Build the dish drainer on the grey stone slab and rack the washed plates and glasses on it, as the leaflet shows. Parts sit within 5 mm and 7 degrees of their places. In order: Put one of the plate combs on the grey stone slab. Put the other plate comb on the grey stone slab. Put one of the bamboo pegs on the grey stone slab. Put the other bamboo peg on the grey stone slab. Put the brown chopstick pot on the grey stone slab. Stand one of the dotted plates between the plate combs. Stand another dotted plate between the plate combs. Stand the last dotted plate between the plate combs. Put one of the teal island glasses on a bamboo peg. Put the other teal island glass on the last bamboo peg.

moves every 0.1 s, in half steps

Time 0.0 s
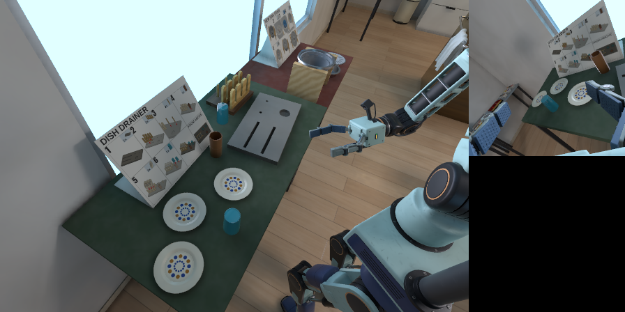C549 R571630380404519480490542590138e647531372

hold
B502499500
B508495500
B517489500
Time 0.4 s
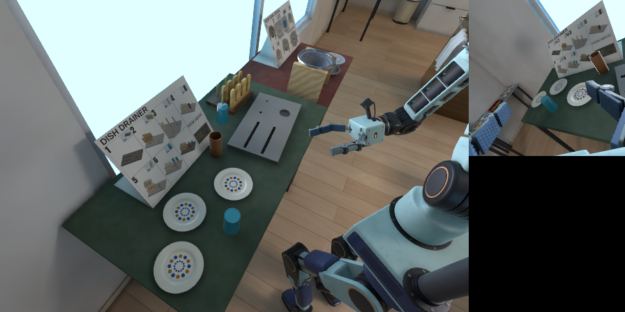C549 R571630382404519480490542590138e648531374

B526484500
B533479500
B539475500
B544471500
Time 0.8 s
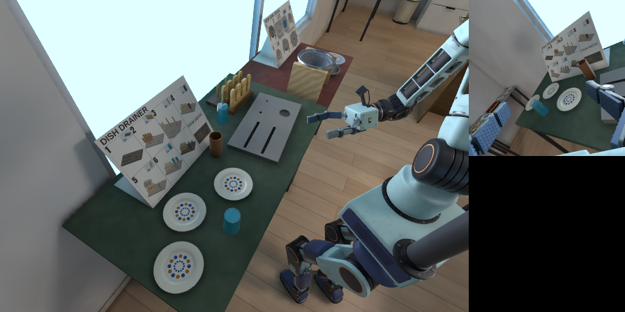C549 R573630401404519480490542590138e649531390

B549469500
B553467500
B556465500
B556464500
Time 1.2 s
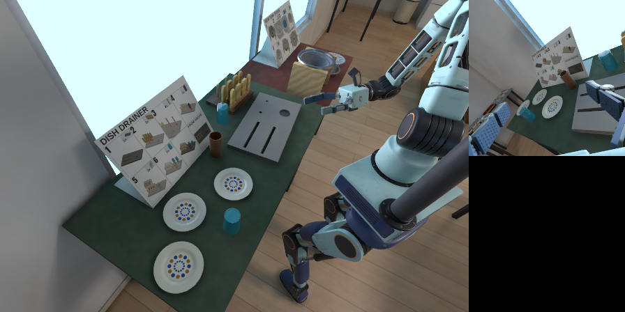C549 R575630425404519480490542590138e652531418

B555464500
B555465500
B553467500
B548470500
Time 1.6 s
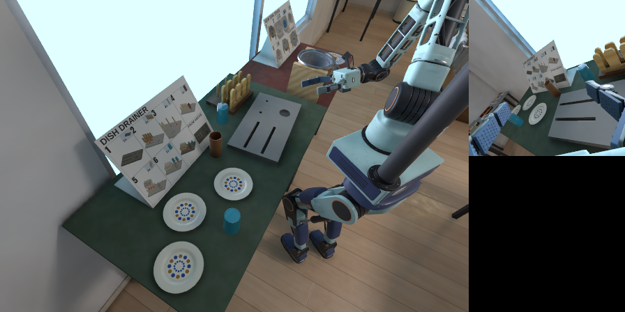C549 R579630457404519480490542590138e655531446

B543473500
B537476500
B530480500
B523485500
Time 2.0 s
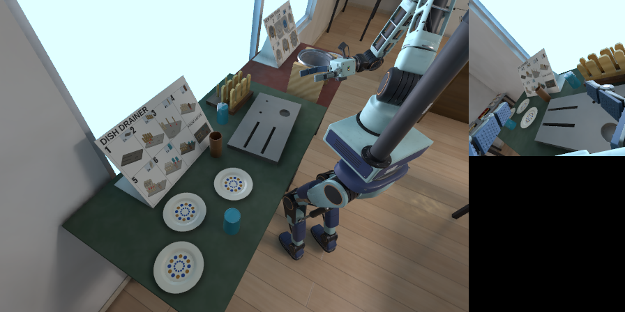C549 R581630475404519480489542590138e657531466

B515491500
B507496500
hold
hold
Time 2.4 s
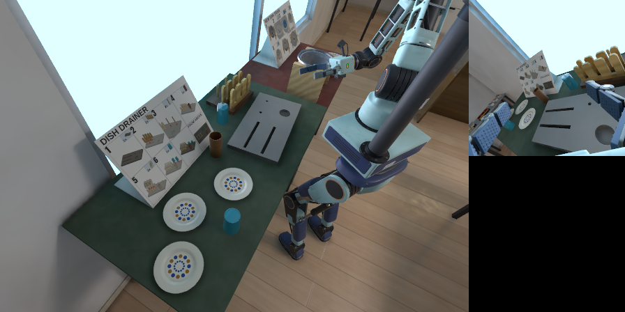C549 R581630478404519480489542590138e657531471

hold
hold
R490482503503496497500
R476466508506490494500
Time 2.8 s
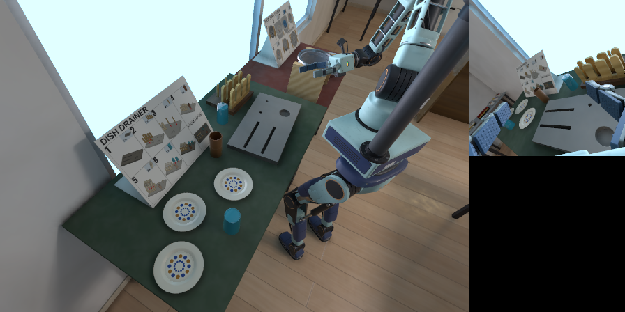C549 R579627479405521478488541591138e656530469

R450472516510484489500
R430488524514480486460
R424502528517476483460
R426510529519474483460
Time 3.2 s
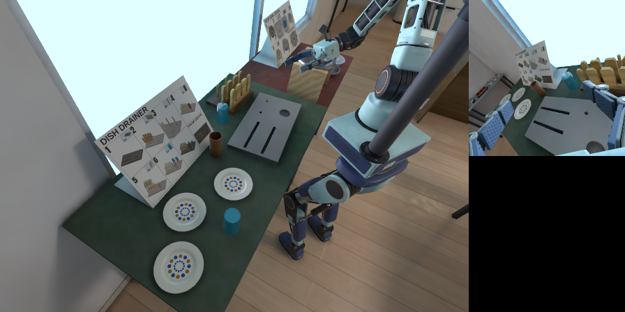C549 R566625483411532467479534592130e644525466

R431514527521474484460
R436514524521474484460
R439514523520474486460
R443514522520474486460
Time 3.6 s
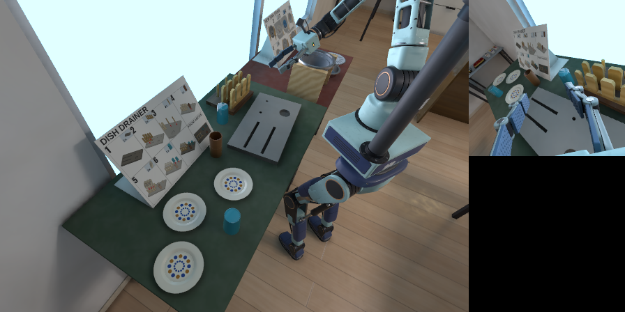C549 R550628489426549454460523589067e633527470

R445514523522474486460
R443514522523474489468
R443514522520474490500
R443512524520472490500
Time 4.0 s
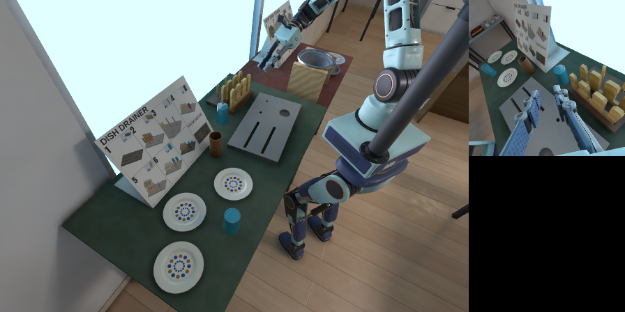C549 R537631494441563449443513581028e622531474

R441512524522472491500
R439516523522474491500
R438518525522472491500
R436524526522472493500
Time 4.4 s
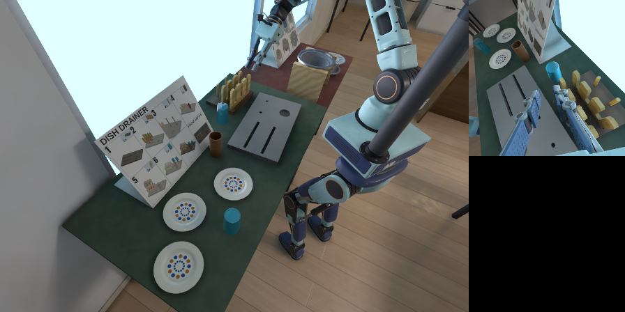C549 R523635499458575449427505568028e608539478

R436536526521472495500
R441544524519474494500
R455548518514480496500
R475546510511488498500
